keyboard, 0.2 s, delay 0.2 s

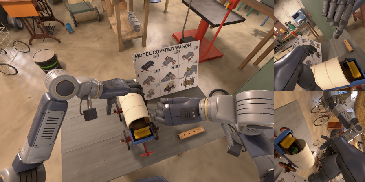R 99 404 212, -21 75 63, -95 0 -31, 55, tips 15 -1 125, 15 95 125, 6 44 74, -10 40 66, -21 39 60. L -34 443 259, 23 97 2, -84 21 -49, 96, tips 15 25 115, 22 -118 116, 4 -120 117, -12 -120 113, -29 -116 93. Base. Camera 731, 1 81 58, 100 -2 0

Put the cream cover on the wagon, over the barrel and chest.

R> x1 L> a12 r1 s15 k2 q3 l2
